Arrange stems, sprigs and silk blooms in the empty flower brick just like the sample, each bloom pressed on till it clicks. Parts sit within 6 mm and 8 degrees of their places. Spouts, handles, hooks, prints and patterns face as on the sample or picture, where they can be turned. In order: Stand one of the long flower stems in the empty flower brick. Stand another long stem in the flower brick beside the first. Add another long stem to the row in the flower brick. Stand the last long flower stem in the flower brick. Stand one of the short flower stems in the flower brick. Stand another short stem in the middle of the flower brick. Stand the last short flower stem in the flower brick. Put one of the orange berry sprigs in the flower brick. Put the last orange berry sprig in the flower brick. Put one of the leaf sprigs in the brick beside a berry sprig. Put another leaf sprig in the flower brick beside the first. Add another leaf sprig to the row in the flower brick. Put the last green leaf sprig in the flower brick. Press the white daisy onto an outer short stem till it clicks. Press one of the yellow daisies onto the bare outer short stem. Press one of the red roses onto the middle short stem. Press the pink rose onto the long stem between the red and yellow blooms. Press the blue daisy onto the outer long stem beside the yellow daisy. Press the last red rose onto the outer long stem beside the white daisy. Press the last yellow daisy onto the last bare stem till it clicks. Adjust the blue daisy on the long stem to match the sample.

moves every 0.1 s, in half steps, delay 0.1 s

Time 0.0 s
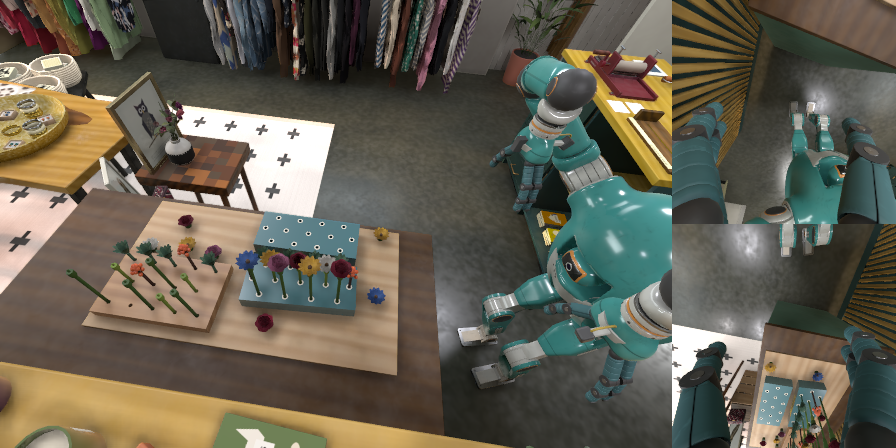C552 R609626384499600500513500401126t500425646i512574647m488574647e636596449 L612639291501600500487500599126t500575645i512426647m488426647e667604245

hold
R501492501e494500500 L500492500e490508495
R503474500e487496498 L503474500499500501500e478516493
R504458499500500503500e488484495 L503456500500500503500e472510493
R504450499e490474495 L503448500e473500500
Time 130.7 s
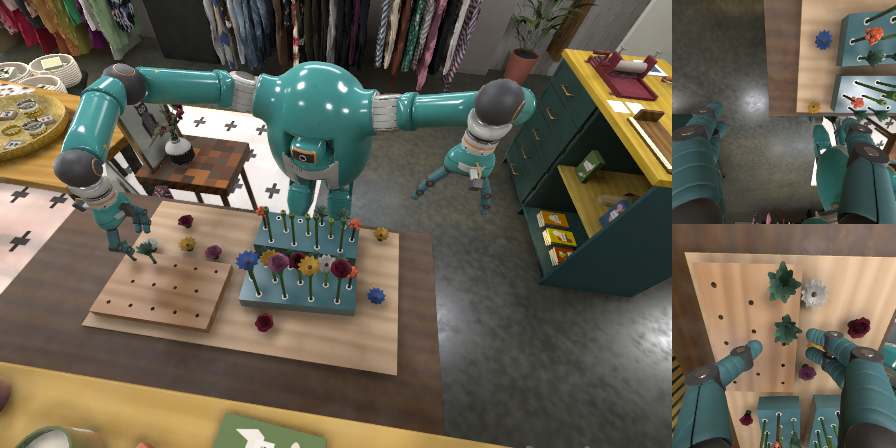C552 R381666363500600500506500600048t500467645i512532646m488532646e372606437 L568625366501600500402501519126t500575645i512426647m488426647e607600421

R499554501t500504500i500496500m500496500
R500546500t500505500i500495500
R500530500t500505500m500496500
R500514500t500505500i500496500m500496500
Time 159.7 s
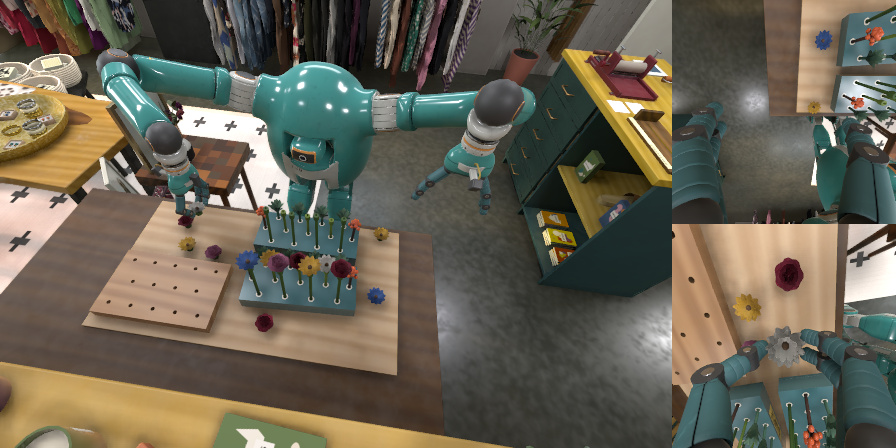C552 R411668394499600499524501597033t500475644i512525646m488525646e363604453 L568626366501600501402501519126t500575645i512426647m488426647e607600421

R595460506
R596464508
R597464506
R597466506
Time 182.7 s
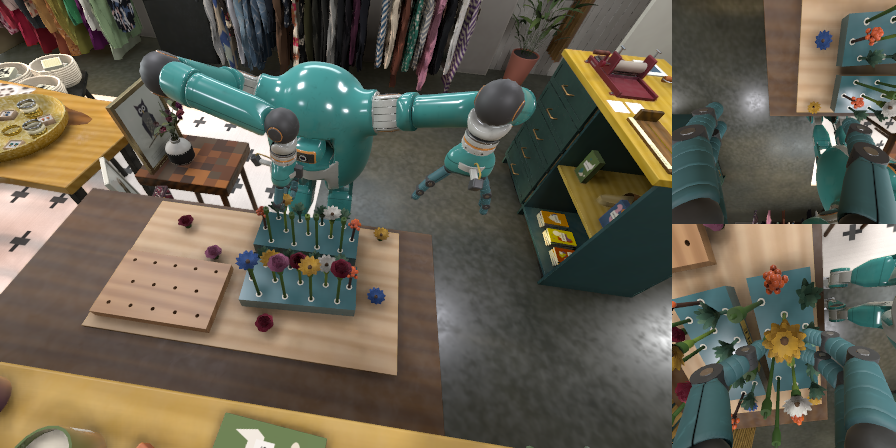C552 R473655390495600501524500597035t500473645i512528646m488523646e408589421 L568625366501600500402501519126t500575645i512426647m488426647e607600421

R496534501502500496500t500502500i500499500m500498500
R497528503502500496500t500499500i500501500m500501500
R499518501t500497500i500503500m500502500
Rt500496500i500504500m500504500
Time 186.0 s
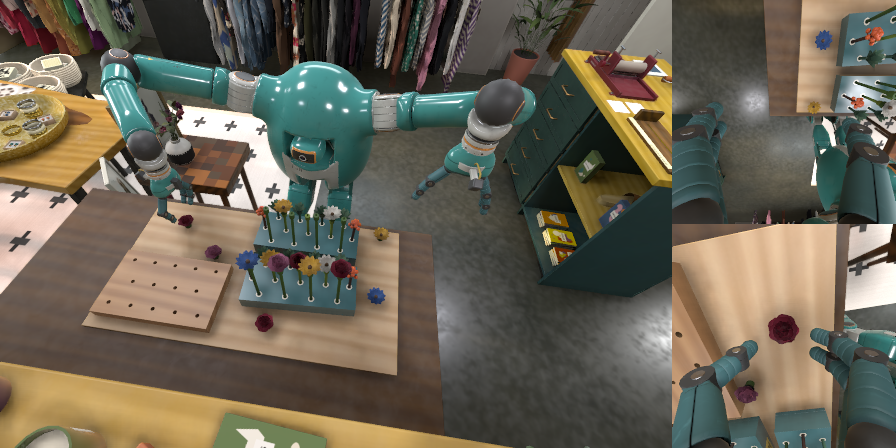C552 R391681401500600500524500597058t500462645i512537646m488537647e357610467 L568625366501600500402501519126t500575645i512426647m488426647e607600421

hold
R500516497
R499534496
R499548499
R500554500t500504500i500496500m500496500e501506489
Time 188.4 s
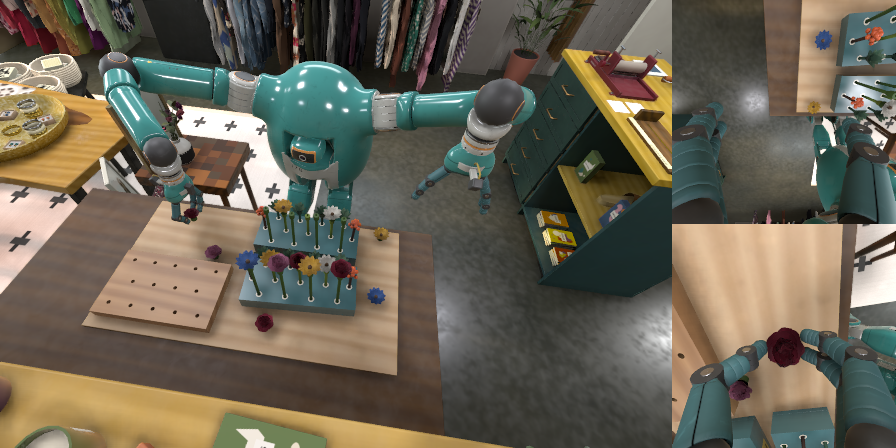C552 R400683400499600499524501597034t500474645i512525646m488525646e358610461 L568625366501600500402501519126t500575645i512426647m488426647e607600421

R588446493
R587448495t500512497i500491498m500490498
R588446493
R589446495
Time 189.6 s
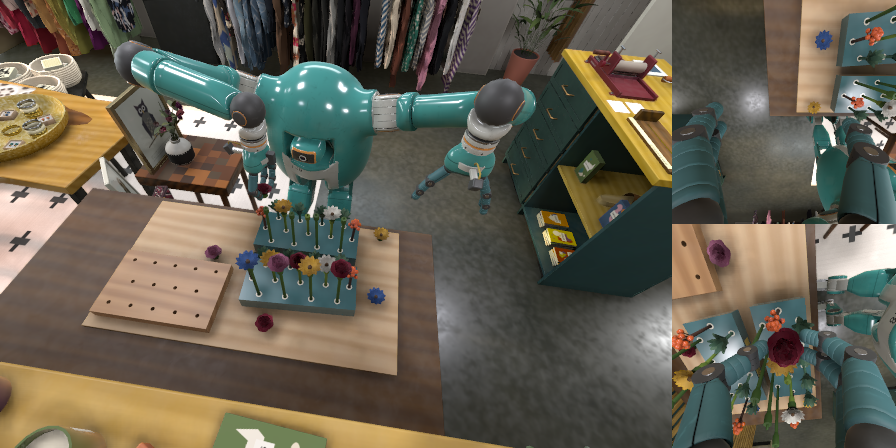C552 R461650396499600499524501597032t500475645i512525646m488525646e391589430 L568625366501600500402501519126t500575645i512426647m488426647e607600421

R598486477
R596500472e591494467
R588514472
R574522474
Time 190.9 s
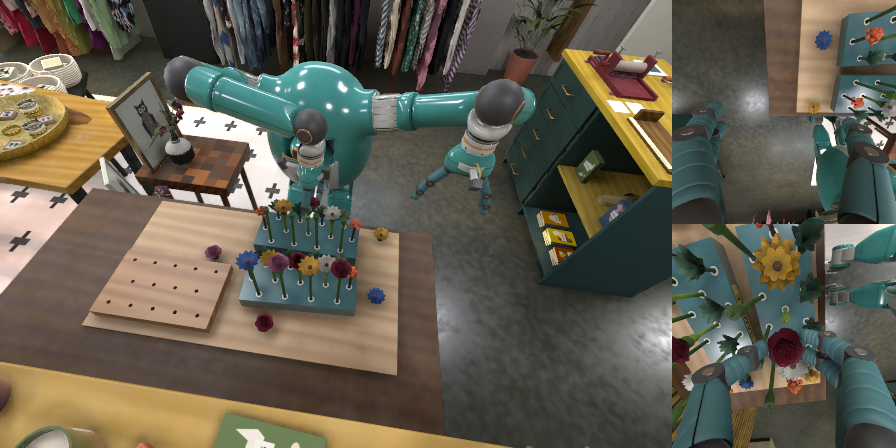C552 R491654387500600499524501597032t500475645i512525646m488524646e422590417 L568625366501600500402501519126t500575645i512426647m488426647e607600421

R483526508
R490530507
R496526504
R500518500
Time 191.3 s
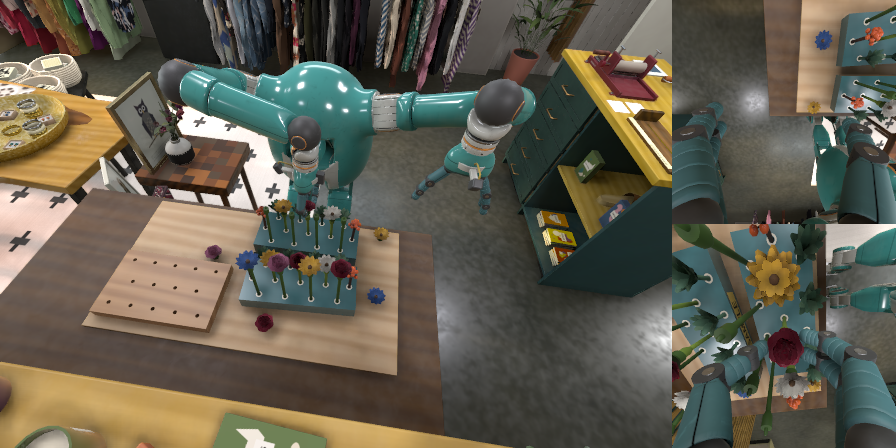C552 R488660389500600499524501597032t500475645i512525646m488524646e419591417 L568625366501600500402501519126t500575645i512426647m488426647e607600421

R500510500
hold
hold
hold
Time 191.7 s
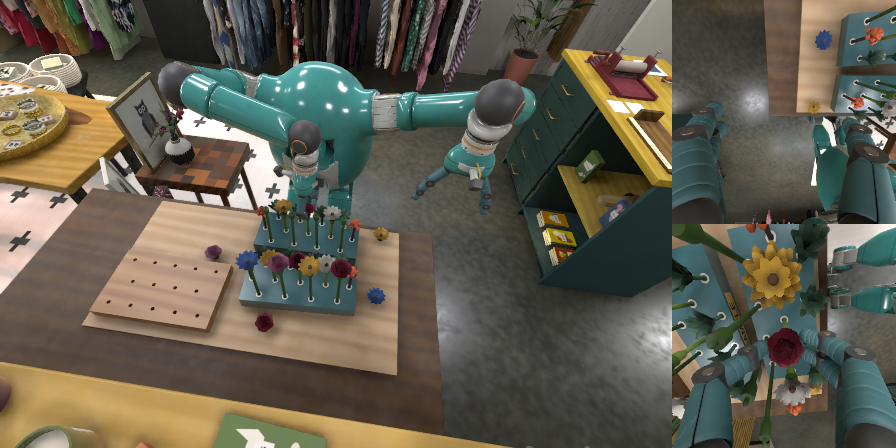C552 R488661389500600499524501597032t500475645i512525646m488524646e418592416 L568625366501600500402501519126t500575645i512426647m488426647e607600421

R501500499t500508498i500493499m500493498
R503502500t500503500i500498500m500498500
Rt500499500i500501500m500501500
Rt500498500i500502500m500502500
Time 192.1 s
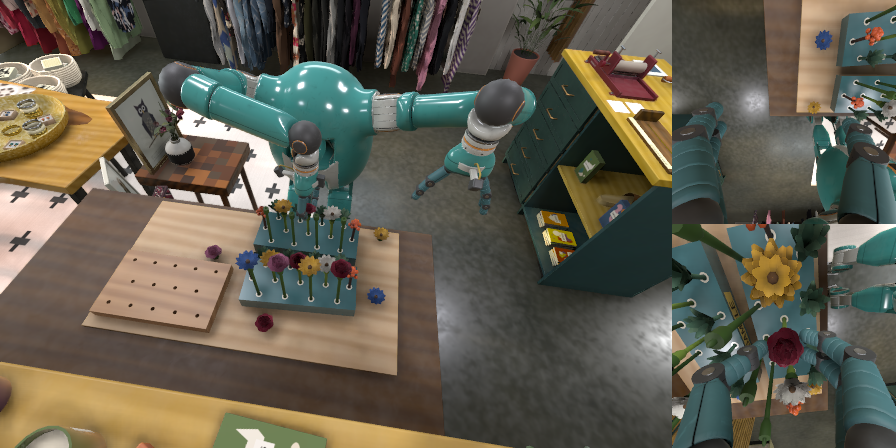C552 R488662389500600499524501597033t500475645i512525646m488525646e419592416 L568625366501600500402501519126t500575645i512426647m488426647e607600421

Rt500497500i500503500m500503500
Rt500497500i500504500m500504500
Rt500489500i500510500m500510500
R500498500t500491500
R500488500
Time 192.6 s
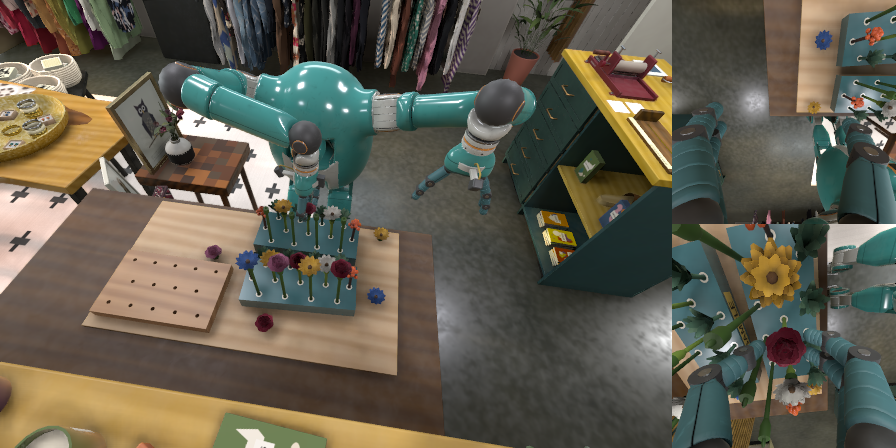C552 R488662389500600499524501597041t500471645i512529646m488529647e419592416 L568625366501600500402501519126t500575645i512426647m488426647e607600421

R501474499
R500464500t500499500
R499462496
R493472477
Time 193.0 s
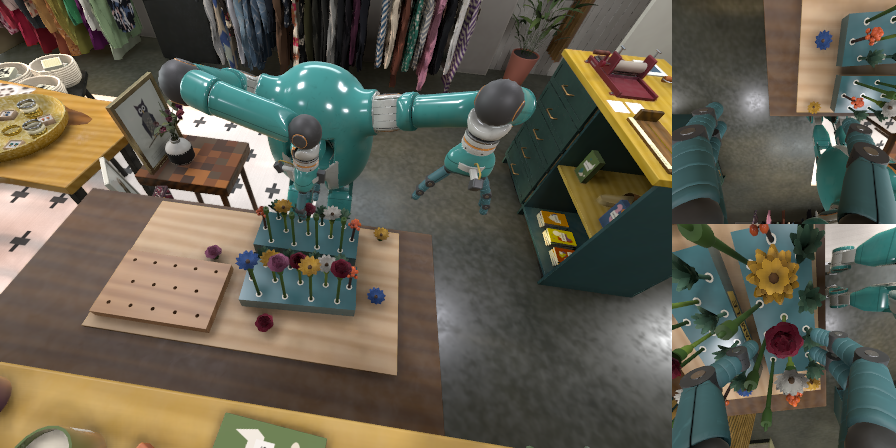C552 R488657389500600499524501597057t500463645i512537646m488537647e419591417 L568625366501600500402501519126t500575645i512426647m488426647e607600421

R491488460
R489500458
R492506467499500501500
R495510483
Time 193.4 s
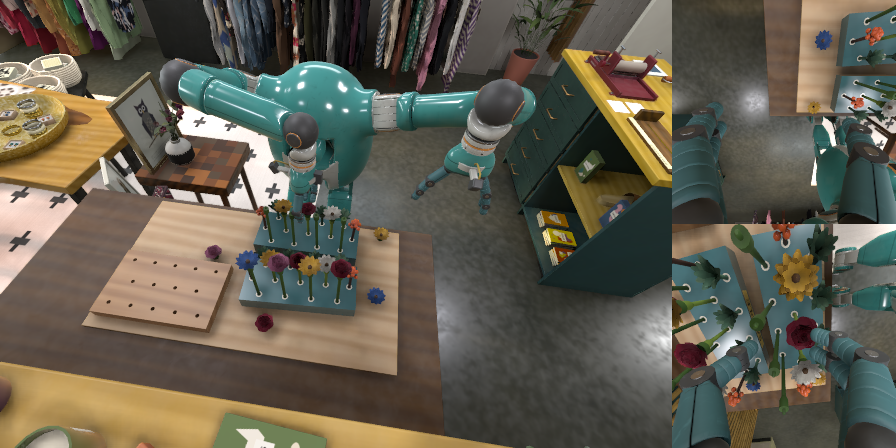C552 R486653382500600500524500597057t500462645i512537646m488537647e420591417 L568625366501600500402501519126t500575645i512426647m488426647e607600421

R499514496
R500520500
R500524500
R497530497
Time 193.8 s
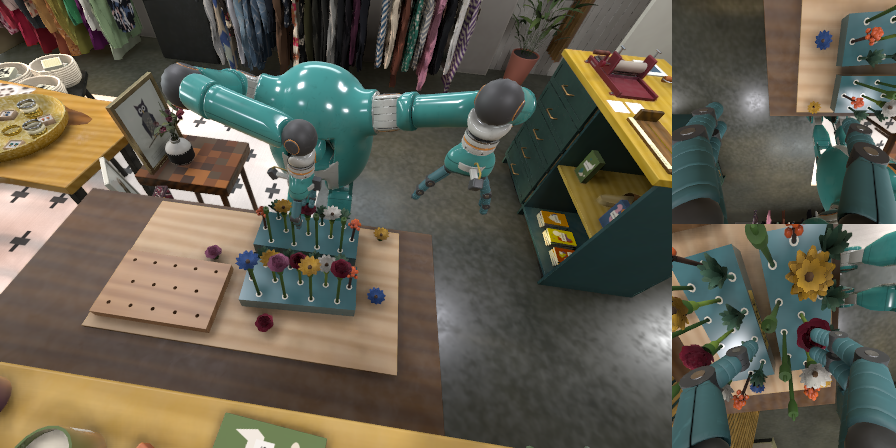C552 R486655380500600499524501597057t500462645i512537646m488536646e420593416 L568625366501600500402501519126t500575645i512426647m488426647e607600421

R497536494m500502501
R499534496i500503502m500503502
R497530500i500505503m500505503
R499516501m500506503
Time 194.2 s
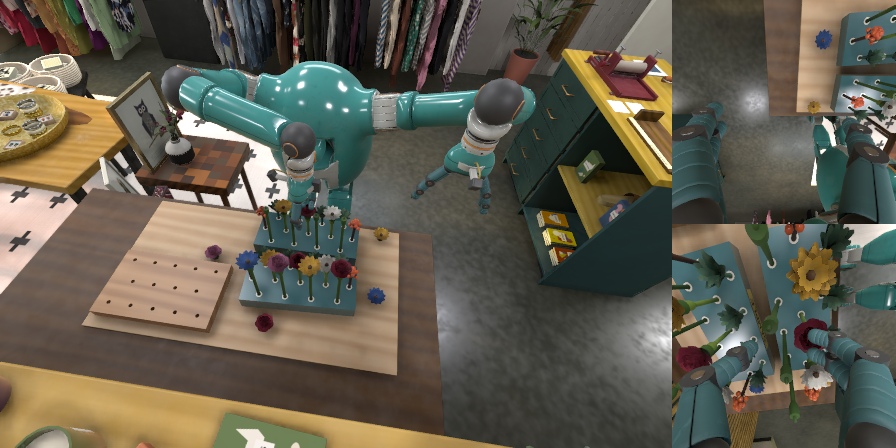C552 R486656379501600500524500597054t500462645i512534644m488533644e420594415 L568625367501600500402501519126t500575645i512426647m488426647e607600421

R500502503i500506504m500507503
R500494503i500505503m500506503
R500486506
R505486520m500501500
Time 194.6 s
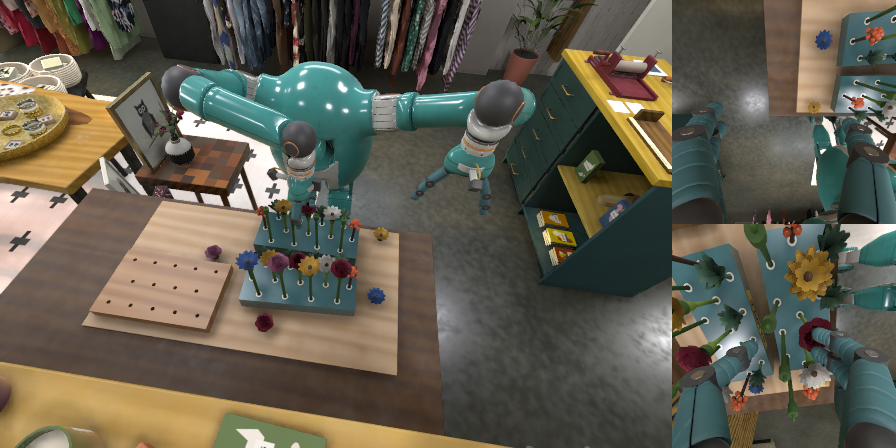C552 R486655380500600501524499597060t500462645i512540648m488540648e420593415 L568625366501600501402501519126t500575645i512426647m488426647e607600421

R509492537i500498499m500497499e496478514
R511500542i500497498e498480513
R508508533m500497499
R503522519
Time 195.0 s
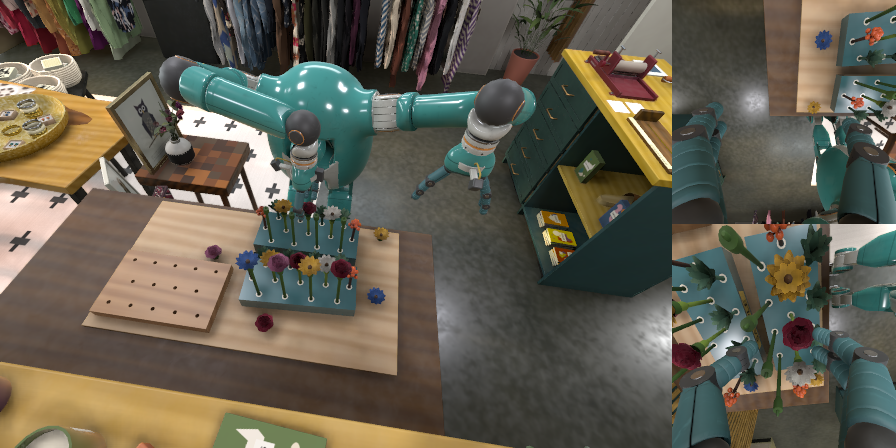C552 R487653387499600499524501597059t500462645i512539647m488539647e419590418 L568625366501600500402501519126t500575645i512426647m488426647e607600421

R503536506t500504500i500496500m500496499
R500538500t500505500i500495500m500495500
R500532500t500505500i500495500m500495500
R500518500t500505500i500495500m500495500
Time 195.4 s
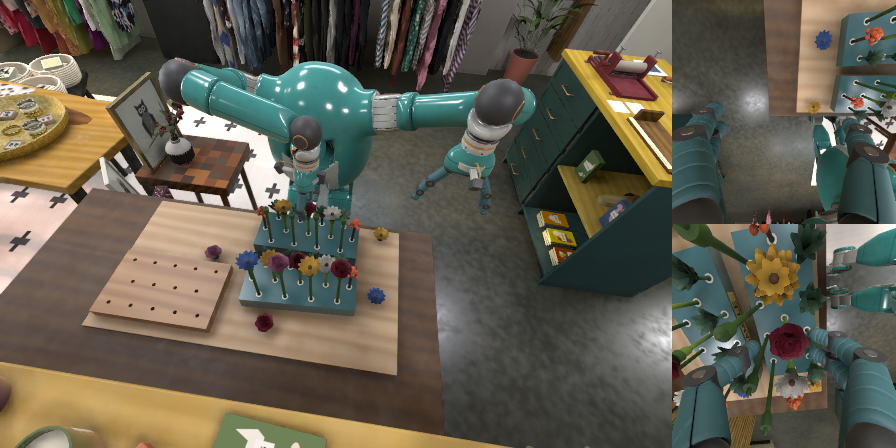C552 R488660389499600499524501597053t500465645i512535647m488535647e419591417 L568625366501600500402501519126t500575645i512426647m488426647e607600421

R500506500t500505500i500495500m500495500
Rt500505500i500495500m500495500
Rt500505500i500495500m500495500
Rt500501500i500499500m500499500
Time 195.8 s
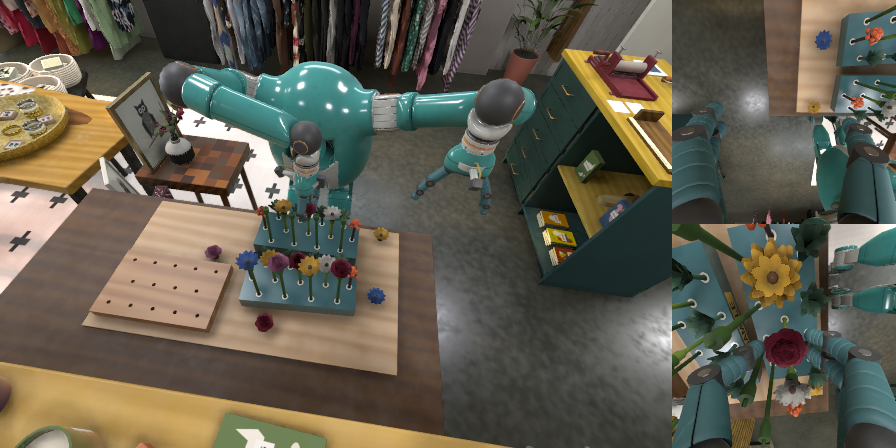C552 R488662389499600499524501597042t500470646i512530647m488530647e419592416 L568625366501600500402501519126t500575645i512426647m488426647e607600421

Rt500505499i500497499m500497499
Rt500508498i500494499m500494499
R500498500t500510497i500493498m500492498
R504486499501500504500
R509472498503500506500t500510497i500492498m500492498
R511470498502500509500
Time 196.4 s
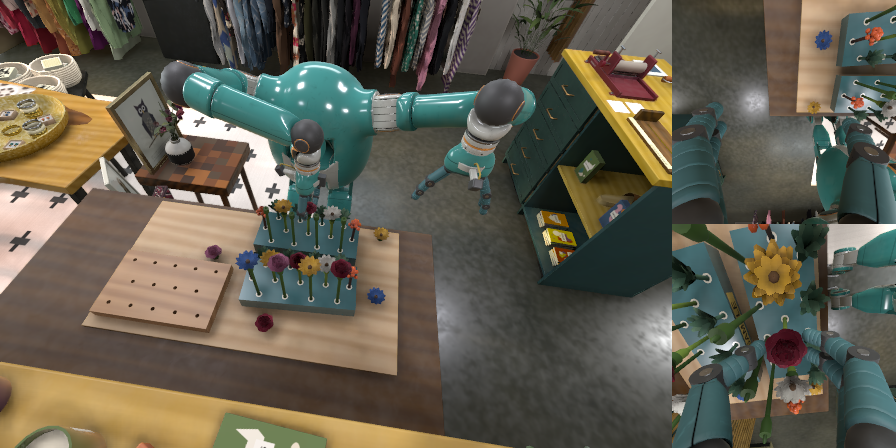C552 R488660389498600499524501597038t500472645i512528646m488528646e420592416 L568625366501600500402501519126t500575645i512426647m488426647e607600421

R511474498501500507500t500509498i500493499
R507484499501500504500
hold
hold
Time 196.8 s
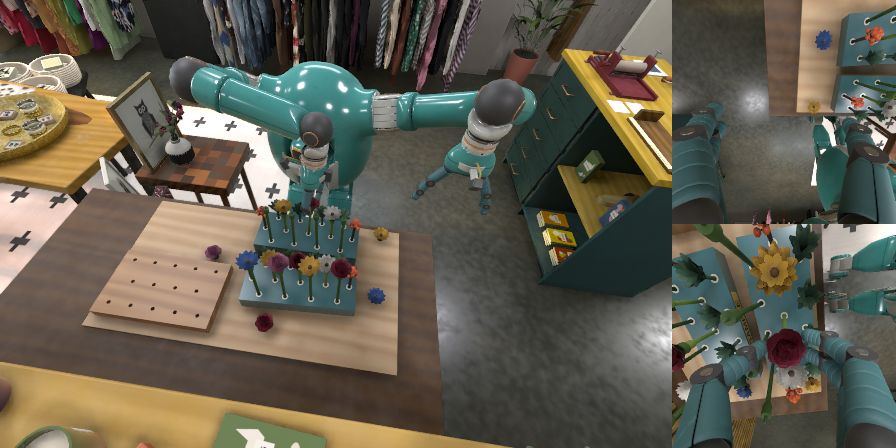C552 R490655388493600501524501597036t500474645i512527646m488527646e425590417 L568625366501600500402501519126t500575645i512426647m488426647e607600421

hold
Rt500508498i500492499m500493499
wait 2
R493514501500500494500
R489526502501500489500t500507499i500495499m500495499
R486532502501500489500t500502500i500498500m500499500
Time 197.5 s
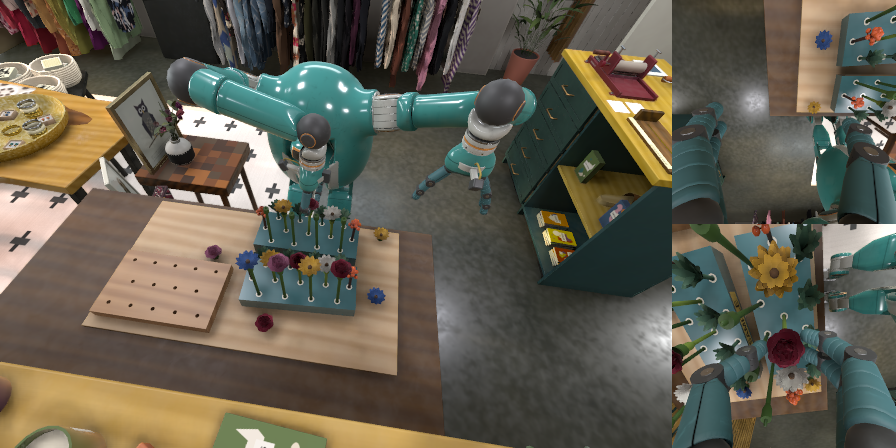C552 R489657389496600501524500597035t500474645i512526646m488526646e424590417 L568625366501600500402500519126t500575645i512426647m488426647e607600421

R490530501500500492500t500499500i500501500m500501500
R497520503t500498500i500502500m500503500
Rt500497500i500504500m500504500
Rt500496500i500505500m500504500
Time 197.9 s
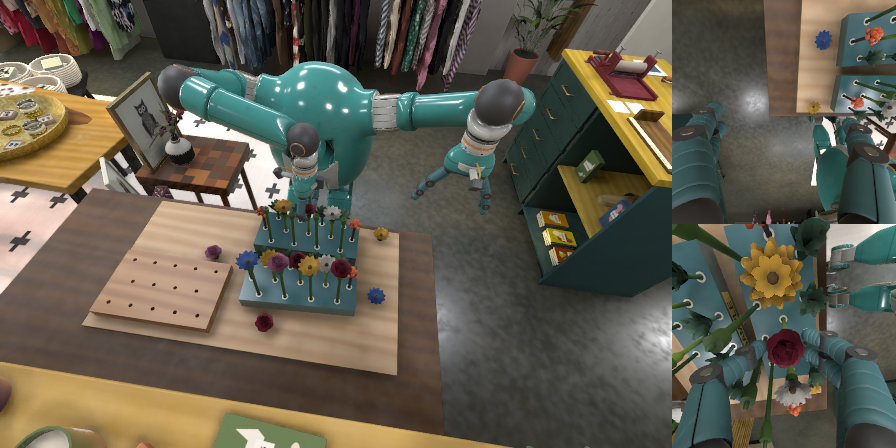C552 R488662389501600501524499597039t500472645i512528647m488528646e418593416 L568625366501600500402501519126t500575645i512426647m488426647e607600421

Rt500491500i500509500m500508500
hold
R500498500t500494500
R500480500
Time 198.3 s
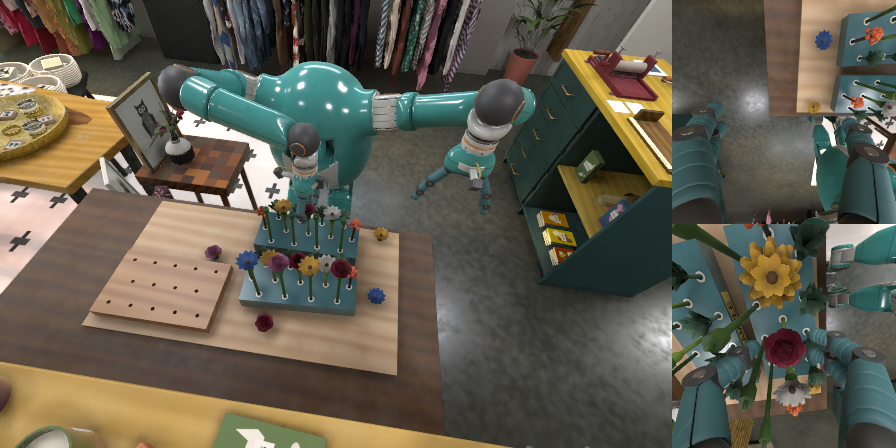C552 R488662389501600501524499597053t500465645i512535647m488534646e418593416 L568625366501600500402501519126t500575645i512426647m488426647e607600421

R497458500500498500500
R485432498500486500500m500501500
R468418491500474500500
R444430486500468500500
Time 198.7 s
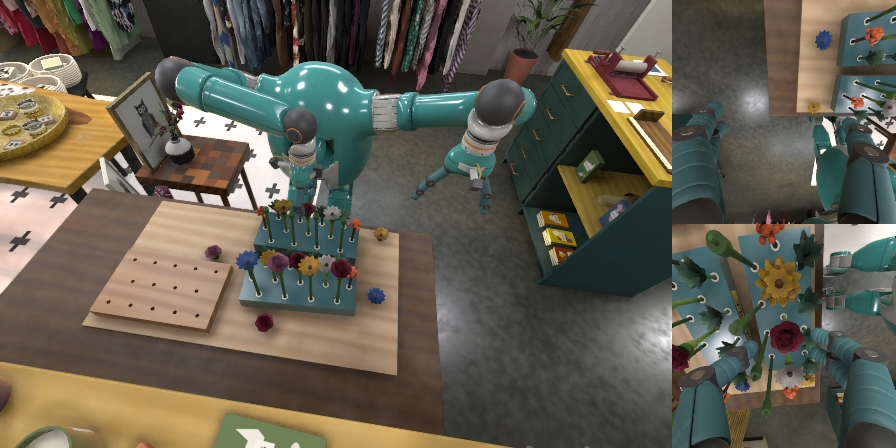C552 R487653389501600501519499598057t500462645i512537647m488536646e417591418 L568625366501600500402501519126t500575645i512426647m488426647e607600421

R429456484500464500500
R422482482500462500500e444506515
R424498482500462500500e445512514
R429512484499462501500e448518511
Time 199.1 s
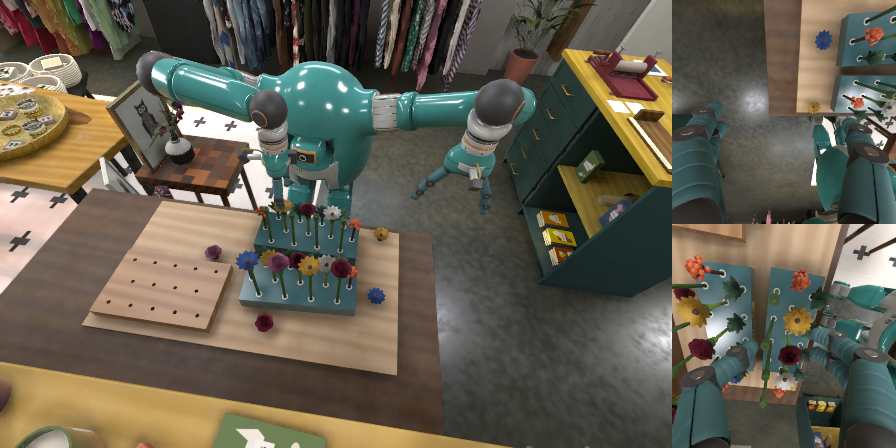C552 R470643385501600501489499599057t500462645i512537647m488537646e406590422 L568625366501600500402501519126t500575645i512426647m488426647e607600421

R433520485499462501500
R436524485500462500500
R440528487500462500500
R443532487500462500500
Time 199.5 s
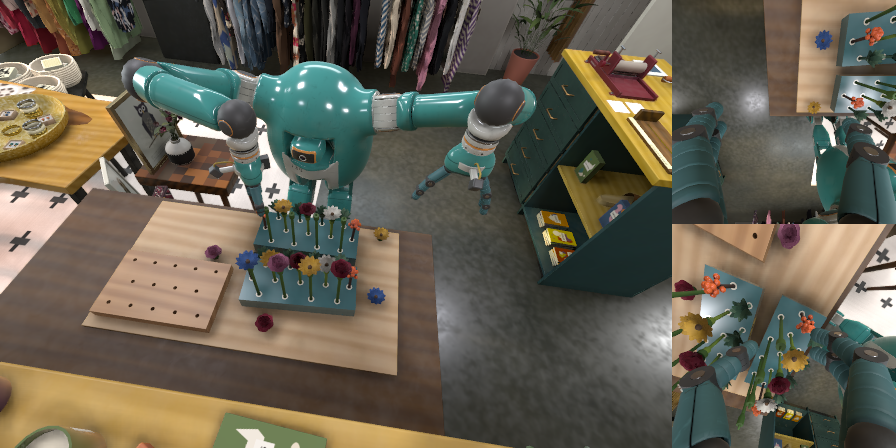C552 R457646382501600501465500594057t500462645i512537647m488537646e395595424 L568625366501600500402500519126t500575645i512426647m488426647e607600421

R443536487500462500500
R444538489500464500500
R444540489499464501500
R443544487499462501500
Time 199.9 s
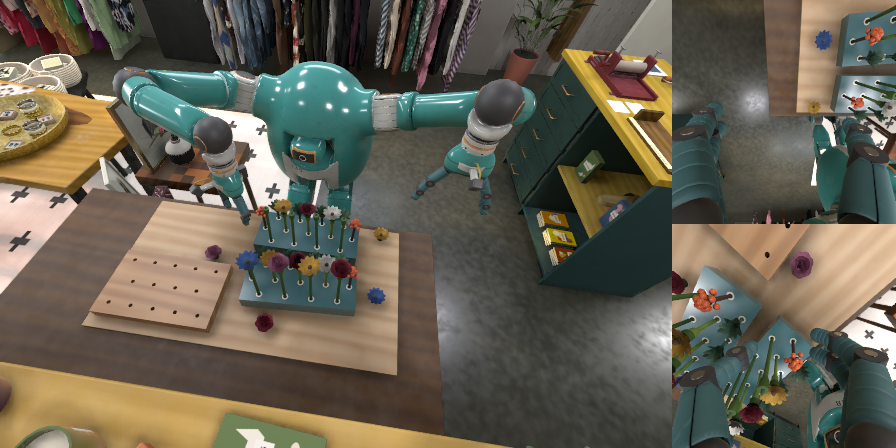C552 R443655379501600501437500578057t500462645i512537647m488537646e386601426 L568625366501600500402501519126t500575645i512426647m488426647e607600421

R443548487500462500500
R440554487499462499500
R437560487499462499500e466528519
R441566488500466500500
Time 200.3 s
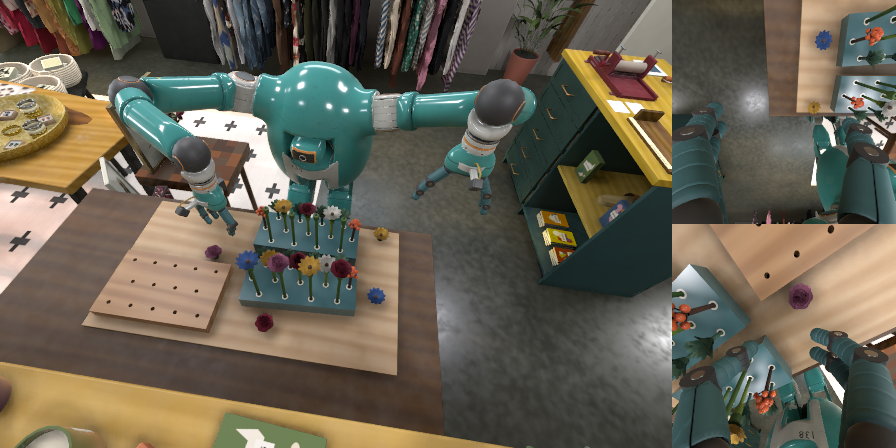C552 R429666376501600500417501556057t500462645i512537647m488537646e378609429 L568625366501600500402500519126t500575645i512426647m488426647e607600421

R448568490500472500500
R466558493500482500500
R486538496500492500500
R497518500
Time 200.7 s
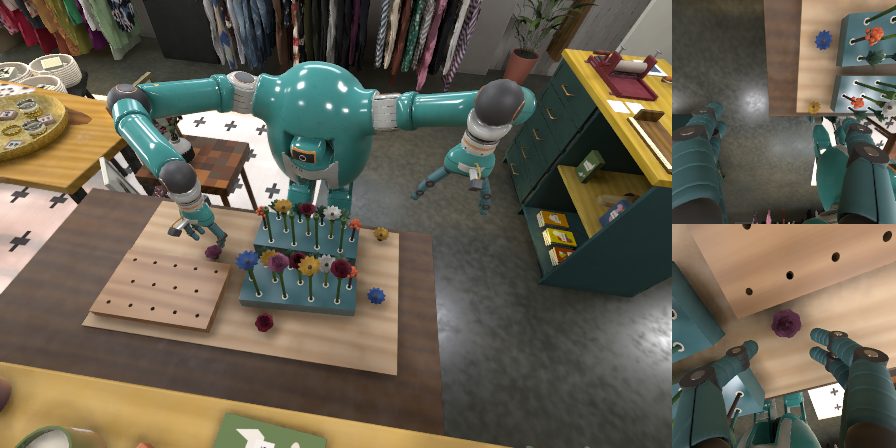C552 R420679374501600501409500541057t500462645i512537647m488537646e373615432 L568625366501600500402501519126t500575645i512426647m488426647e607600421

R500504500
hold
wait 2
R499516499497500500500
R496532496
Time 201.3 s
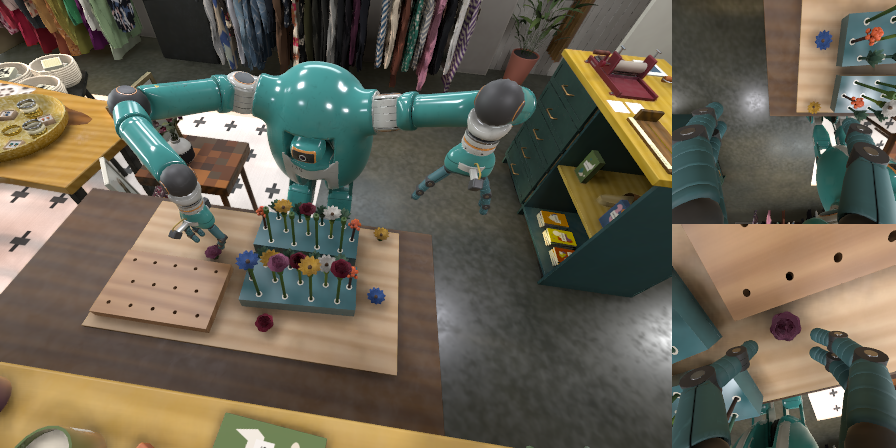C552 R420681374501600501408500540057t500462645i512537647m488537646e373616432 L568625366501600500402501519126t500575645i512426647m488426647e607600421

R494548497499500501500
R499554499t500504500i500496500m500496500
R500546500t500505500i500495500m500495500
R500530500t500505500i500495500m500495500
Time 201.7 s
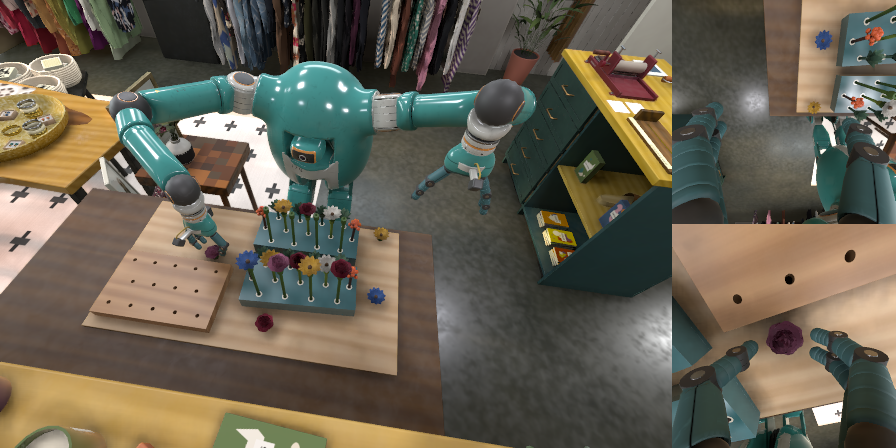C552 R419690373500600499408500540056t500463645i512536647m488536646e372621431 L568625366501600500402501519126t500575645i512426647m488426647e607600421

R499516501t500505500i500495500m500495500
Rt500505500i500495500m500495500
R500500500t500505500i500495500m500495500
Rt500505500i500495500m500495500
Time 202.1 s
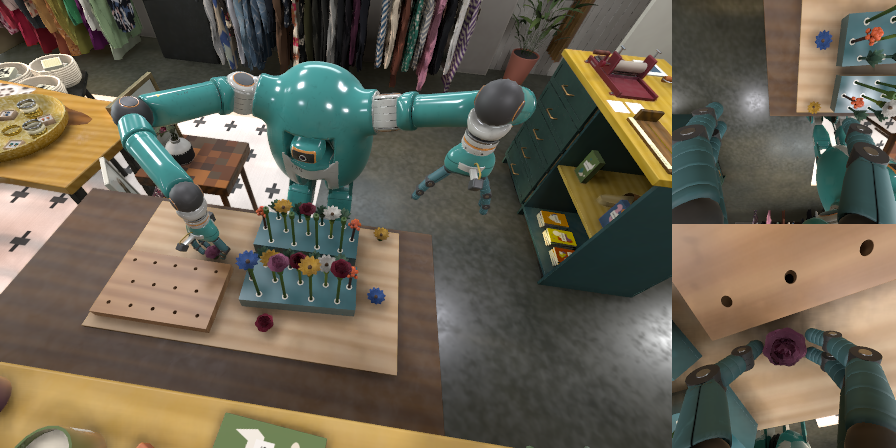C552 R419695373500600499408500540044t500469645i512530647m488530647e372623431 L568625366501600500402501519126t500575645i512426647m488426647e607600421

Rt500501500i500499500m500499500
Rt500505499i500496499m500497499
Rt500510497i500492498m500493498
Rt500514496i500489497m500490498
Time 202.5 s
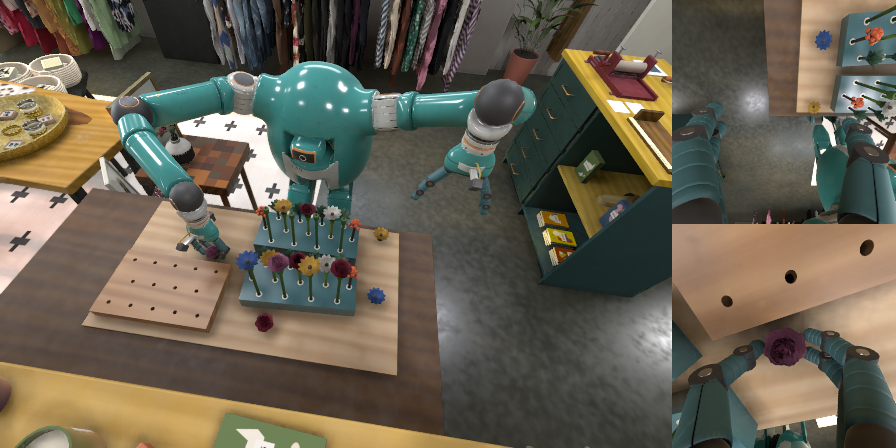C552 R419695373500600499408500540041t500470646i512529647m488528647e372623431 L568625366501600500402501519126t500575645i512426647m488426647e607600421

hold
Rt500513497i500489498m500490498
R500496500
R503480500i500490498
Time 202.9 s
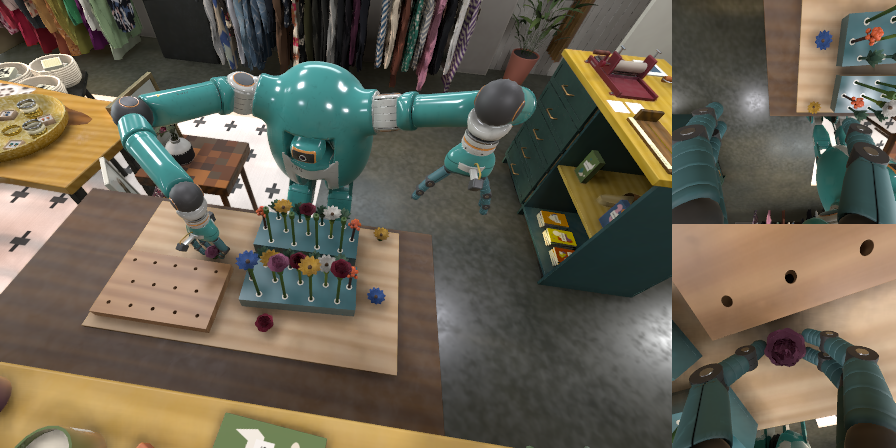C552 R419695373500600499408500540037t500473645i512527646m488527646e372623431 L568625366501600500402501519126t500575645i512426647m488426647e607600421

R508460500
R531438502e516468491
R554420503e526458484
R566412505e535458479
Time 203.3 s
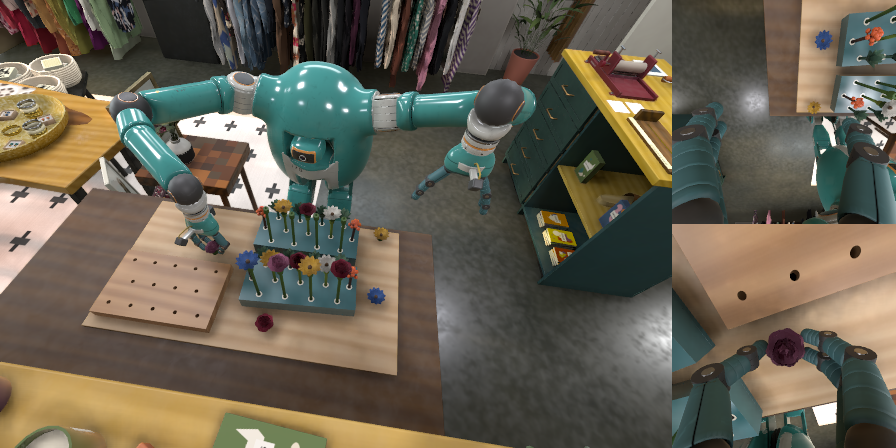C552 R422686373500600499408501540034t500474645i512526646m488526646e374619430 L568625366501600500402501519126t500575645i512426647m488426647e607600421

R569410505t500512496i500489497m500489497e536460481
R566412505e541460479
R563412505e545456481
R559408503
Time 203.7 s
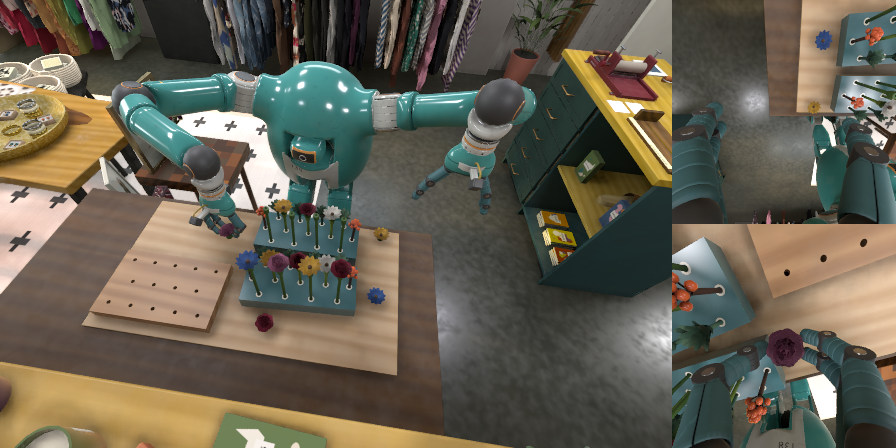C552 R435669374500600499408501540033t500475645i512525646m488525646e382609426 L568625366501600500402501519126t500575645i512426647m488426647e607600421

R559406506
R567418512
R578426515
R588440517
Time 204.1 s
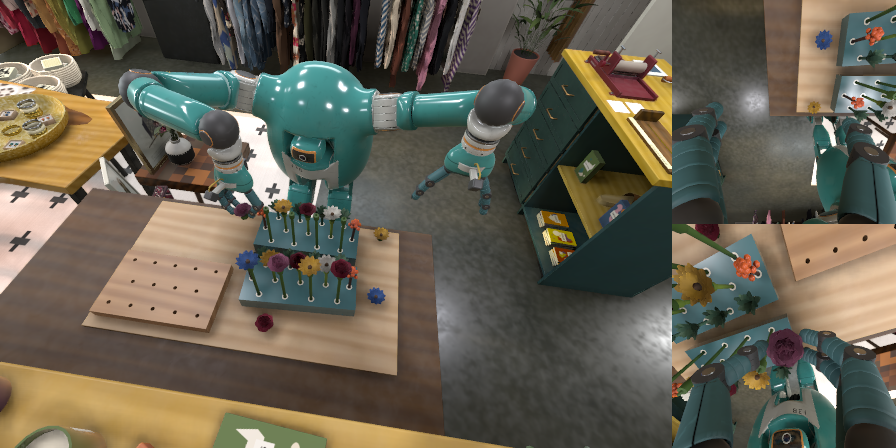C552 R451647376500600499408501540032t500475645i512525646m488525646e392600423 L568625366501600501402501519126t500575645i512426647m488426647e607600421

R595452519
R595470519e576470486
R587488516
R558508510
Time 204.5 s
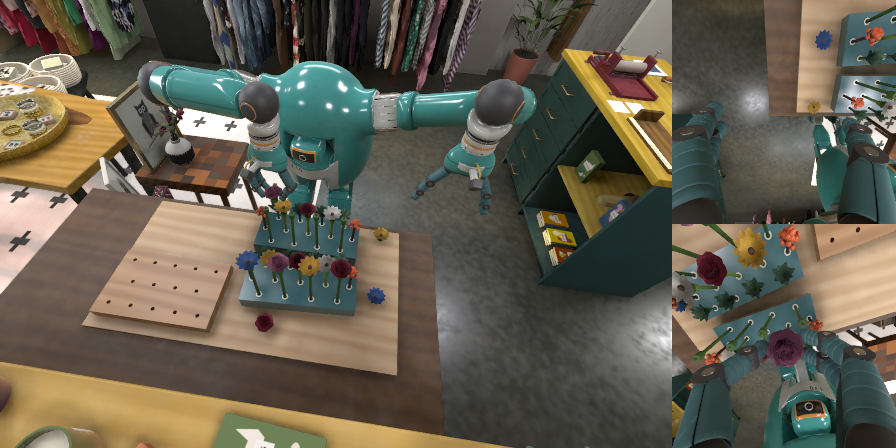C552 R471636380500600499408500540032t500475645i512524646m488524646e408593419 L568625366501600500402501519126t500575645i512426647m488426647e607600421

R527518506
R507516502
R500506500
hold
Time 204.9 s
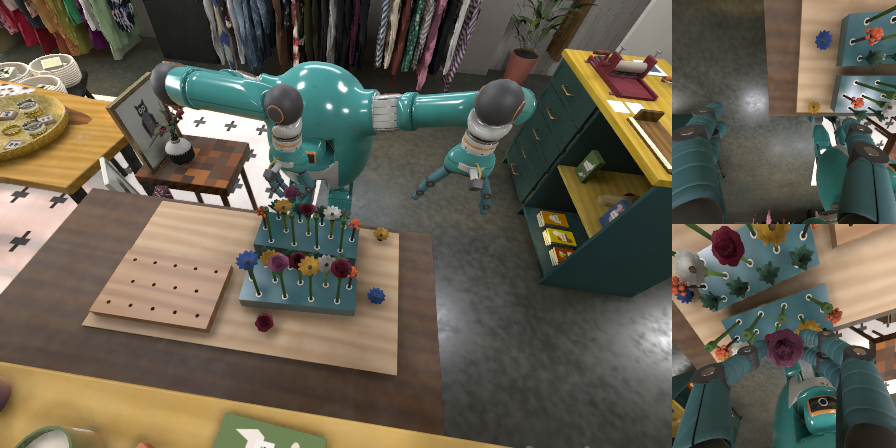C552 R479639382500600499408500540032t500475645i512524646m488524646e414593417 L568625366501600500402501519126t500575645i512426647m488426647e607600421

hold
hold
hold
R498508489
R495518480
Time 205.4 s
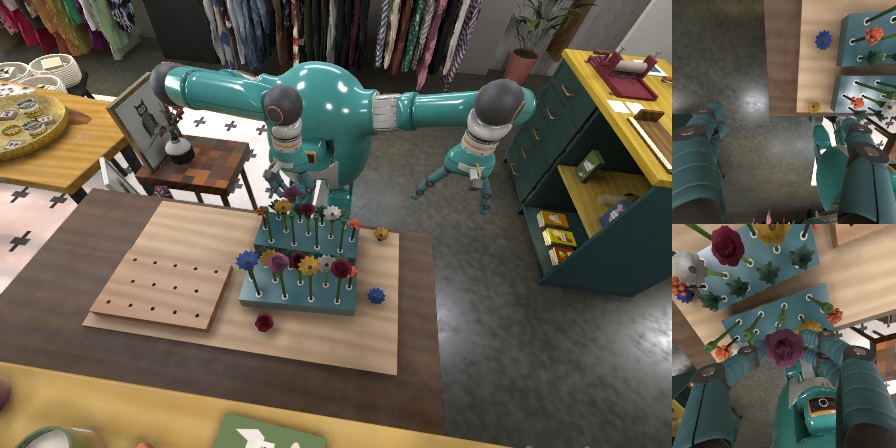C552 R479639382500600499408501540032t500475645i512524646m488524646e414593417 L568625366501600500402501519126t500575645i512426647m488426647e607600421

R497528481
R498532489
R499526496
R499518499
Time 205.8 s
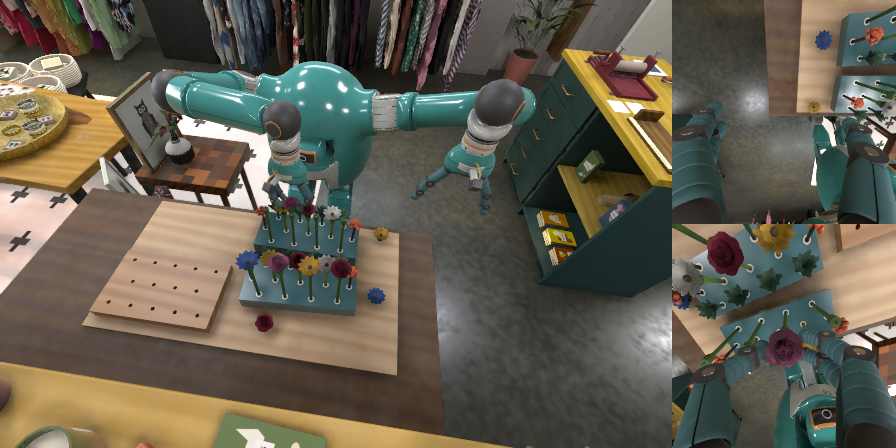C552 R478644378500600499408501540032t500475645i512524646m488524646e414596415 L568625366501600500402501519126t500575645i512426647m488426647e607600421

hold
hold
hold
R500502506t500509498i500493499m500493499
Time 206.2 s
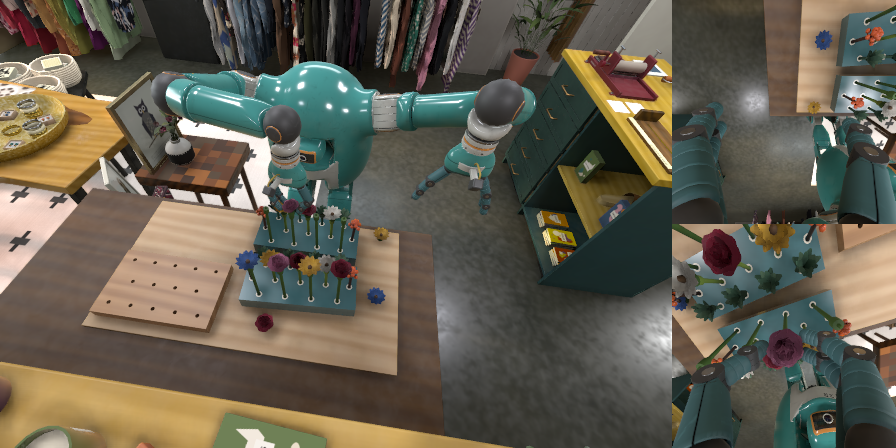C552 R478646378500600499408501540032t500475645i512524646m488524646e413597415 L568625366501600500402501519126t500575645i512426647m488426647e607600421

R498504510t500503499i500497499m500497499
Rt500499500i500501500m500501500
Rt500498500i500502500m500502500
Rt500497500i500503500m500503500
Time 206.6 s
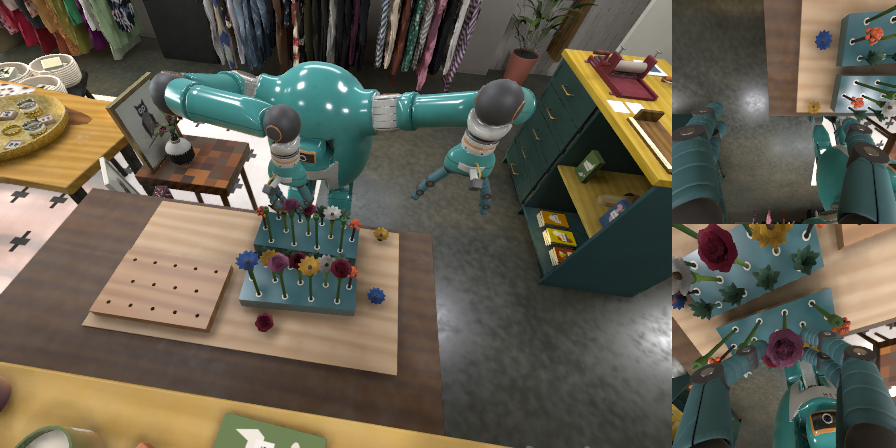C552 R478647379500600499408501540035t500474645i512526646m488526646e412597415 L568625366501600500402501519126t500575645i512426647m488426647e607600421

Rt500497500i500504500m500504500
Rt500489500i500511500m500510500
R500498500t500491500i500509500
R500486500
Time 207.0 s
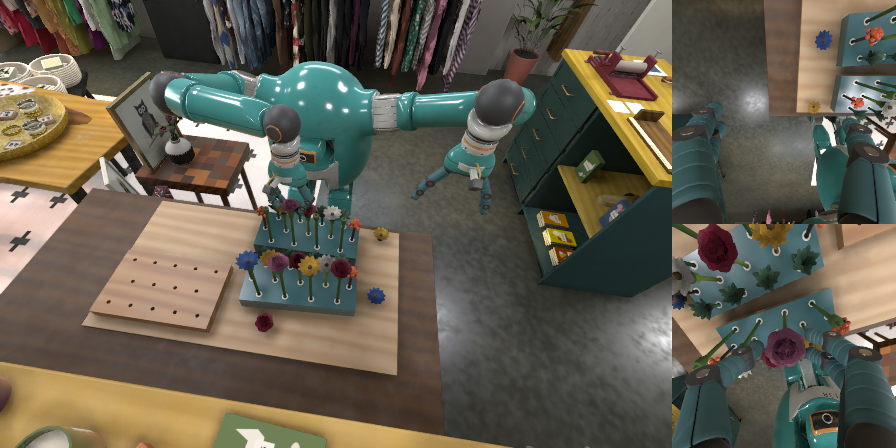C552 R478647379500600499408501540044t500469645i512530646m488530646e412597415 L568625366501600500402501519126t500575645i512426647m488426647e607600421

R500474500
R500466500
R504462499
R522472491
